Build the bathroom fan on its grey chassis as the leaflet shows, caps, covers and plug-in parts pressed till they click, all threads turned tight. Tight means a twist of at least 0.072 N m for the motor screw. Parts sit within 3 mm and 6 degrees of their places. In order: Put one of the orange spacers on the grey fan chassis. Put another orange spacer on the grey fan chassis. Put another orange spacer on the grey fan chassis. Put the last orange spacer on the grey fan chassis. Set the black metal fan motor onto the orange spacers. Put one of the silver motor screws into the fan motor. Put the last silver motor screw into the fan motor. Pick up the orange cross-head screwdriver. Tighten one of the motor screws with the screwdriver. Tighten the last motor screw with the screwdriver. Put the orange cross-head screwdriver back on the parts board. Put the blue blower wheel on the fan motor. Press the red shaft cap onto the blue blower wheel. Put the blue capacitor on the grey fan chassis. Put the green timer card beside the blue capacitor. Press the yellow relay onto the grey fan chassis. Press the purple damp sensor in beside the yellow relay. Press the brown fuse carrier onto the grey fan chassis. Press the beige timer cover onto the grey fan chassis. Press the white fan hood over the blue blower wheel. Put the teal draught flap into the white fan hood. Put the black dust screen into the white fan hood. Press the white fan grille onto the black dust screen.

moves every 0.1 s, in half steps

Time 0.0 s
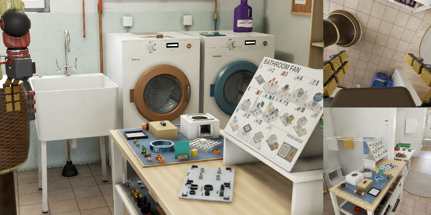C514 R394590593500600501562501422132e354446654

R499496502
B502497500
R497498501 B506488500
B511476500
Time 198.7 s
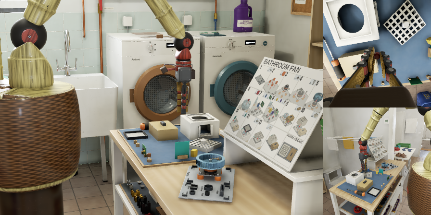C514 R523616715500600501515501401013e455468696

R519506385
R520508388
R520506388
R520506388
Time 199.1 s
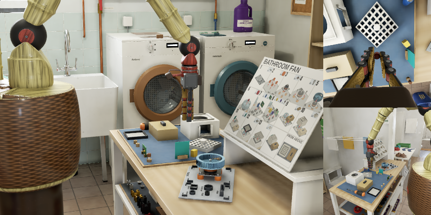C514 R527618691499600501515501401013e459469683

R520504388
R520504388
R520504388
R520506388
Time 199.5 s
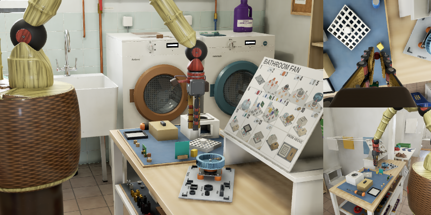C514 R532620668499600501515501401013e462471671

R520506388
R520504388
R520504388
R520504388
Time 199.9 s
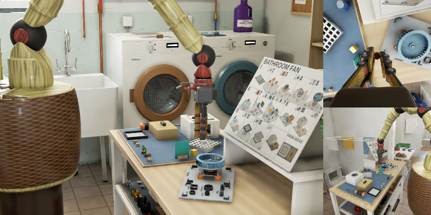C514 R537621644499600501515501401013e465476658

R519508390
R518512396
R516518406
R511522434
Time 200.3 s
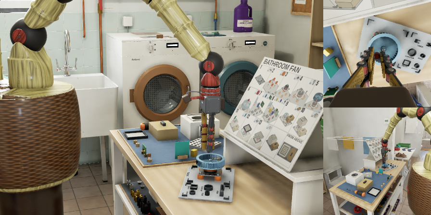C514 R541625623499600501515501401013e468482646

R506524465
R501514489
hold
hold
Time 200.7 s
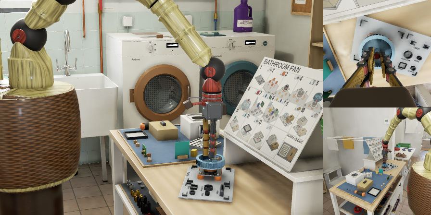C514 R541628620500600500515500401013e469486643

hold
hold
hold
R496496500
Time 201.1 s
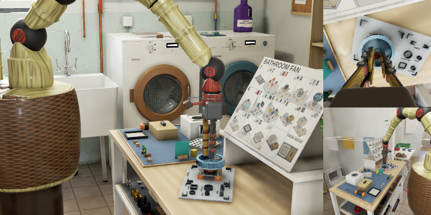C514 R541628620500600500515500401013e469486643

hold
hold
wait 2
R497498501
R497500501
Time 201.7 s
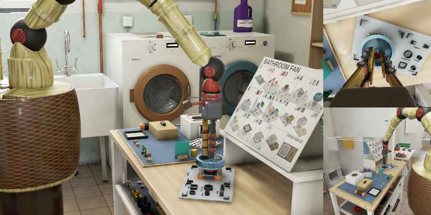C514 R541628620500600500515500401013e469486643

R497502501
R496502500
R496502500
R496500500
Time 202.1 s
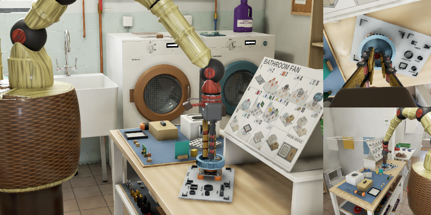C514 R541630620500600500515500401013e469487643

R497502501
R497504501
R497506501
R497504501
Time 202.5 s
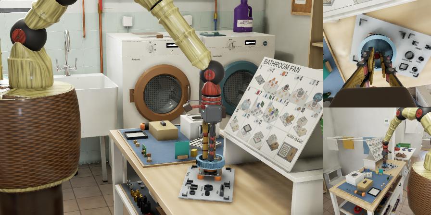C514 R541631620500600500515500401013e470488643

R497506501
R497508501
R496512500
R496514500
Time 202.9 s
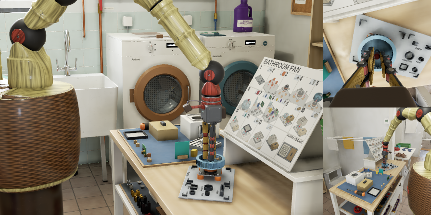C514 R541631620500600500515500401013e470488643

R495518502500500500500
R492514503
R490510502
hold
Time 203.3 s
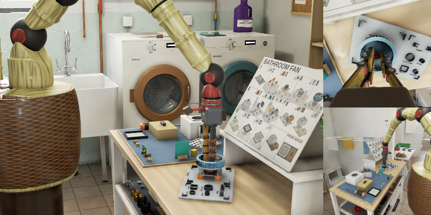C514 R542633620501600500515500401013e470489643

R490510502
hold
hold
R493502501500500500511
R496494500
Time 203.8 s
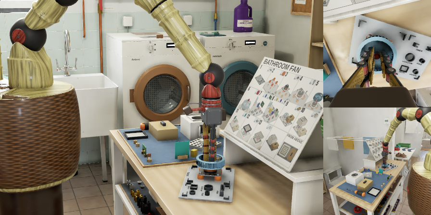C514 R542633620501600500515500401013e470489643

hold
R497494501
R497494501
R497494501500500500500
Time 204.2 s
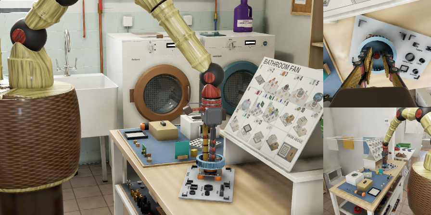C514 R542633620501600500515500401025e470489643

hold
hold
R497480501
R496464503
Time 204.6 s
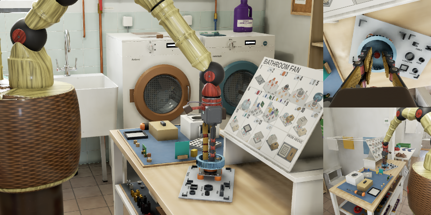C514 R542631620500600500515500401025e470488643

R490452515
R479454534500500500507
R474464561
R470478581
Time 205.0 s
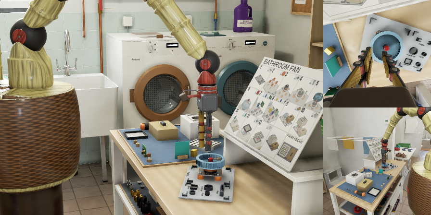C514 R538623629501600500515500401025e466480647

R474494596
R481502602
R498508603
R515508600502500501500
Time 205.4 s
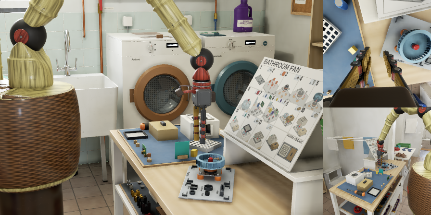C514 R536624650501600499515499401032e465477659

R535510594
R552512587
R569512575
R577512563
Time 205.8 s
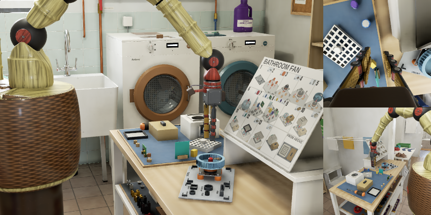C514 R549628667500600499515499401032e472484669

R581512549
R576514540
R558514527
R537512515
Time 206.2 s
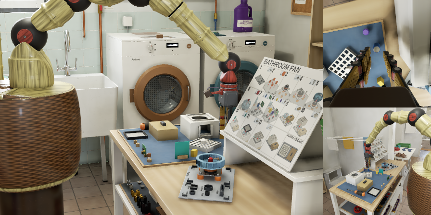C514 R564632675499600500515500401032e480496673

R515504505
hold
hold
hold
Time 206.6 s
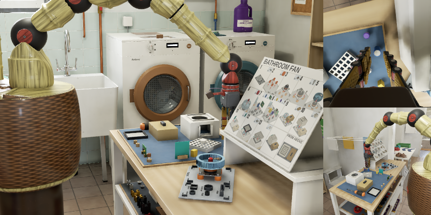C514 R565632675500600500515500401032e481498674

R496508500
R494520499
R494526499
R496524498500500500479
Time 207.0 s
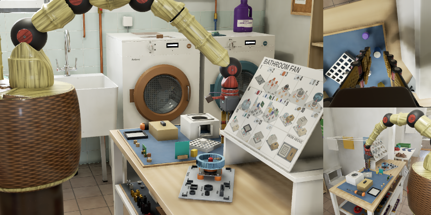C514 R565637675500600500515500401032e481501674

R496522500
R496518500
R496508500
hold
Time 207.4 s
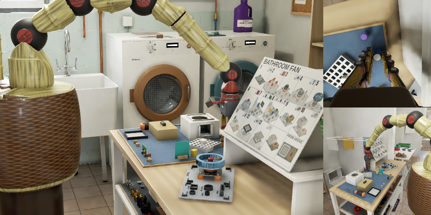C514 R564640675500600500515500401021e482504674

hold
hold
hold
hold
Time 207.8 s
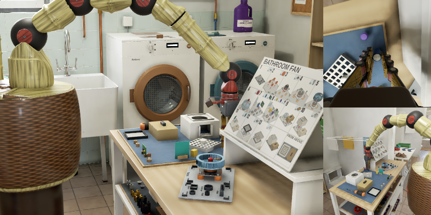C514 R564640675500600500515500401020e482504673

R496478500
R494458499
R486432498
R472420493
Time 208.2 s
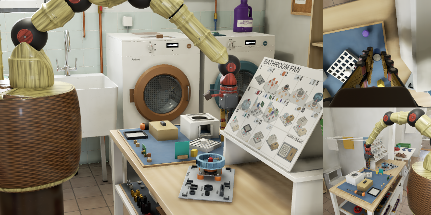C514 R563631675500600500515500401020e480498673

R460420490
R445434485
R431452478
R421464471
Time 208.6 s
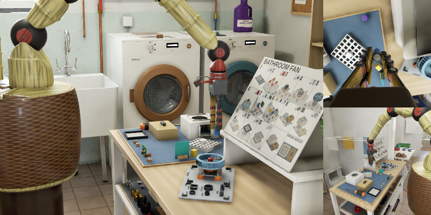C514 R551619671501600500515500401020e472482672

R409478464
R403490456
R401498447
R406502438
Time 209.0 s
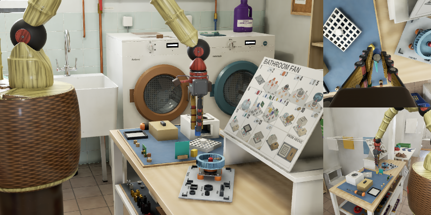C514 R531618661501600500515500401020e462471667

R415504427
R427504417
R445502405
R462502398
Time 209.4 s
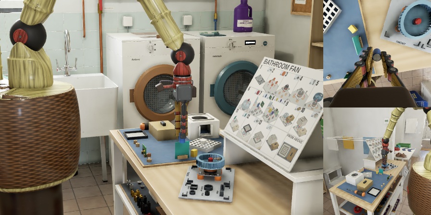C514 R518619643500600501515501401020e455467657

R484504393
R503504391
R523502391
R536502395
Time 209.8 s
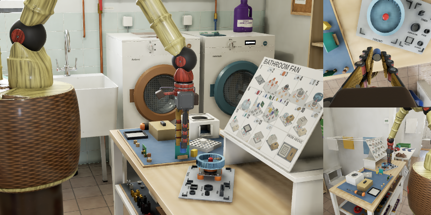C514 R520621620500600501515501401020e456470645

R545504400
R552506403
R555514411
R555526422
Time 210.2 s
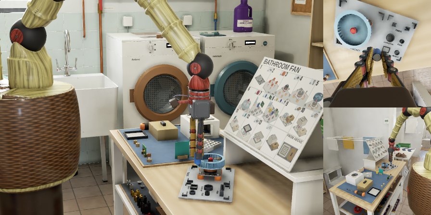C514 R531624601499600501515501401020e461480634

R545542437
R537552455
R520552476
R506540492
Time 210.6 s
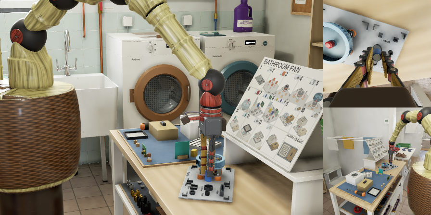C514 R538635592499600501515501401020e468494627

R499520502
hold
hold
hold
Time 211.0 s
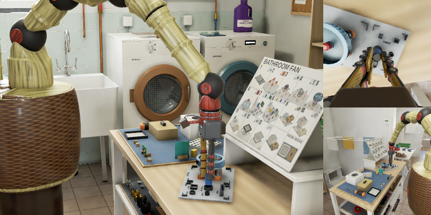C514 R538636593500600500515500401020e468496627

R498498499
hold
R496500500
R495500502
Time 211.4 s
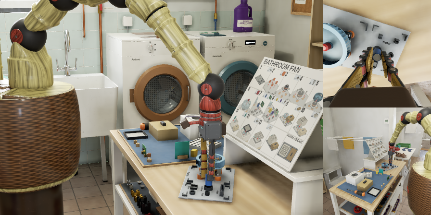C514 R538637592500600500515500401020e468496627

R495502502
R497500501
R497500501
R497502501
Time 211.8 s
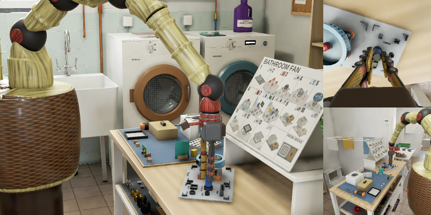C514 R538638593500600500515500401020e468497627

R496504500
R496504500
R497496501
hold
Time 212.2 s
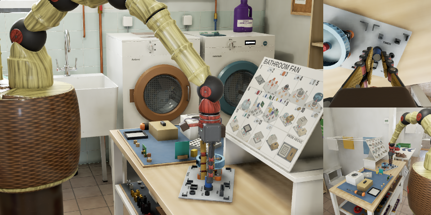C514 R538639592500600500515500401020e469497627

hold
hold
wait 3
R496498500
R496498498
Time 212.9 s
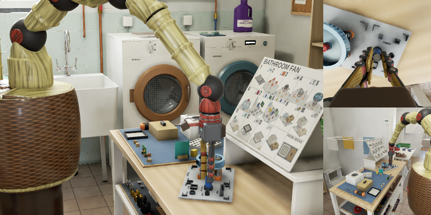C514 R537639592500600500515500401020e469497627

hold
hold
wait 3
R497498501
R497502501
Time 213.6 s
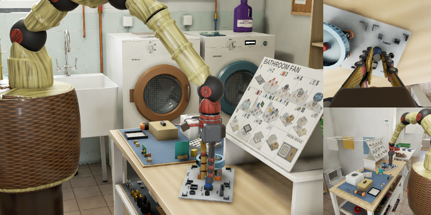C514 R538639592500600500515500401020e469497627

R497506501
R497508501
R497506501
hold
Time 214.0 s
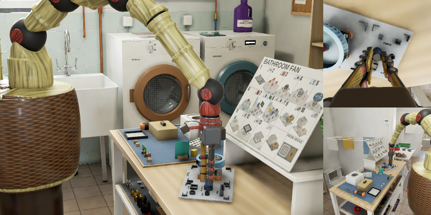C514 R538641592500600500515500401020e469499627

hold
R497498501501500498510
R497496501
hold
hold
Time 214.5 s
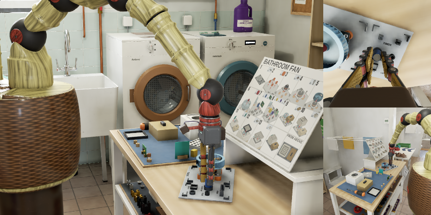C514 R538641592500600501515501401021e469499627

hold
hold
hold
hold
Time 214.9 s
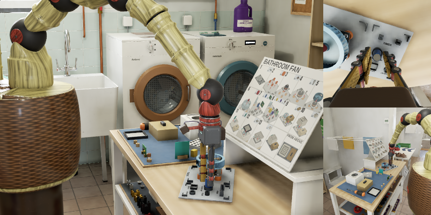C514 R538641592500600501515501401030e469499627

R496478500
R496458500
R493432506498502499500
R486424516500504500482
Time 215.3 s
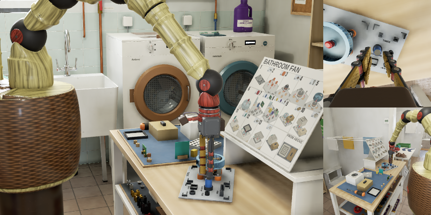C514 R537632593501600500514500401030e467493628

R477426531500512500500
R466442544501522503500
R457460557501532503500
R453474566502536501500
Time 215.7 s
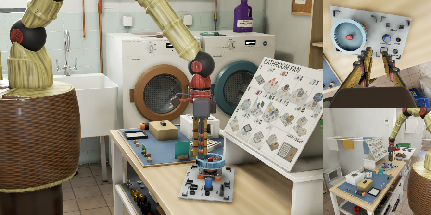C514 R530621603500600500497500400022e461480634

R448488573502538501500
R446496572502540501500
R446504572502540501500
R447508570502538501500
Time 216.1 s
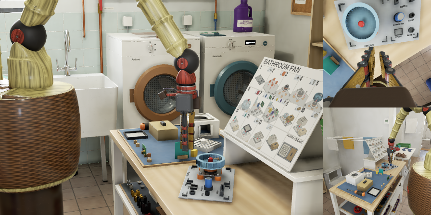C514 R520621618501600500469500405012e457472641

R449508571502538501500
R447508570502540501500
R447508570502540501500
R447508570502538501500
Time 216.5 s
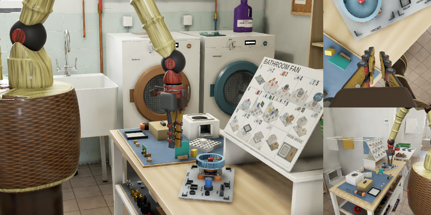C514 R509624633500600500443500418012e453468649

R447508570500538500500
R449508571500538500500
R446508572502538501500
R446508572502540501500
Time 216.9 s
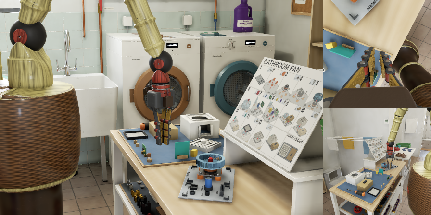C514 R499626648500600499423500436012e450465657

R447508570503540499500
R449510571503538499500
R449512571502538501500
R450514567502536501500
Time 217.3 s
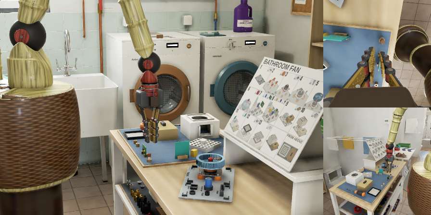C514 R489629663500600499408500461012e448464665

R459514554502528501500
R469512538502516501500
R484506519503508499500
hold
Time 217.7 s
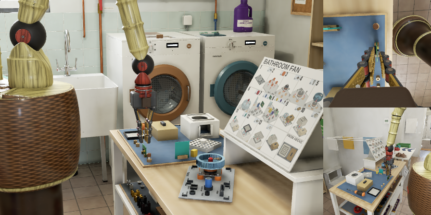C514 R484632670500600500404500471012e448464670

hold
hold
R498510504
R497524505500498500488
